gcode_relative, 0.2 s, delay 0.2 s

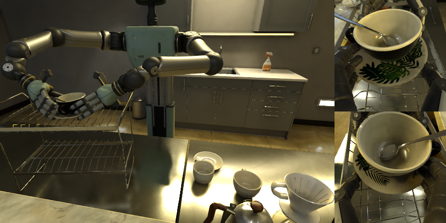R 658 -214 1191, -1 80 -61, 98 13 16, 102, tips 0 -60 145, 23 59 147, 0 59 147, -23 62 146. L 647 -127 1193, 21 -85 -49, -98 -16 -15, 103, tips 0 62 145, 23 -60 147, 0 -59 146, -23 -59 146. Camera 1247 318 1477, -90 -17 -41, -19 98 0

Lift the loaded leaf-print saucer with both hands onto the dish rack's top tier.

T1 G91 G1 X-0.1 Y0.2 Z-3.6 A0.0 B0.0 C0.0 S100.7
T2 G91 G1 X-0.1 Y0.0 Z-3.5 A0.0 B0.0 C0.0 S101.7
